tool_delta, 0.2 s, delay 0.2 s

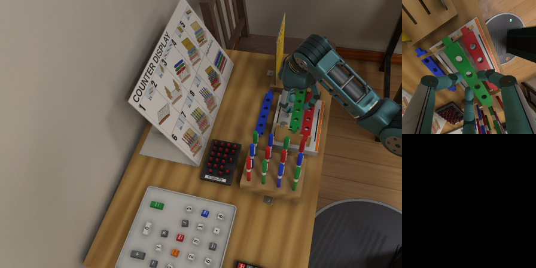R 177 837 664, 4 99 -9, 24 -10 -97, 30, tips 0 -22 150, 23 13 153, -19 11 151. Base. Camera 936, -9 82 57, 99 11 0

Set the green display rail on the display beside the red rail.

R502496506508504501485t500506498i484491493m510494495 B500500500
